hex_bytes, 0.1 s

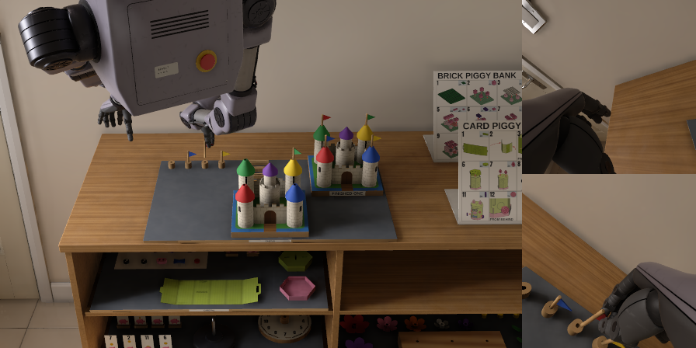R -178 1148 2091, 0 100 0, -1 0 100, 0, tips 15 42 124, 21 54 125, 5 53 125, -11 40 60, -27 37 54. L -436 1067 2031, 0 100 0, 51 0 -86, 96, tips 15 12 123, 26 -105 124, 5 -106 125, -16 -106 122, -40 -102 103. Base. Camera 1251, 0 52 86, 100 1 0

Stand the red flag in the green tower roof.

78C7477397FF8047CDFFF8008008008008008008008008008008008008008077ED800800800800800800000800800800800800800800800800800800800800800800800800800
